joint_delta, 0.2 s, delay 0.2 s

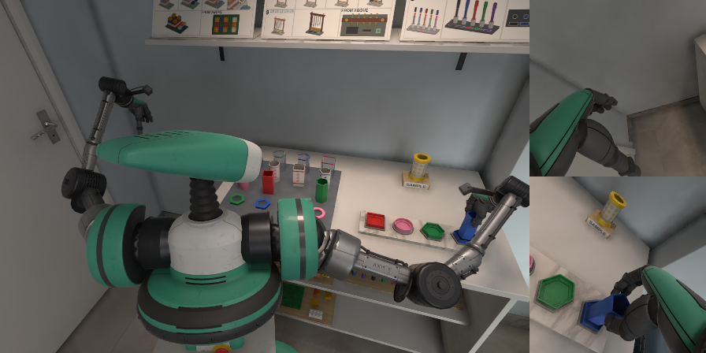R joints 143 119 -91 73 82 -80 -32, 275 -772 107, 0 -2 -100, 95 -32 1, 30, tips 15 24 124, 24 69 125, 6 70 125, -10 43 56, -22 42 51. L joints 105 43 -42 73 58 -97 16, 669 327 287, 0 0 -100, -100 0 0, 96, tips 15 12 123, 21 -106 124, 4 -106 125, -13 -107 122, -28 -104 102. Torso joints 116. Base. Camera -380 -150 784, 81 2 -59, -1 -100 -5

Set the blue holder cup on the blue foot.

R501509484503505515497485t500513497i499495499m499491497r500500500l501500500
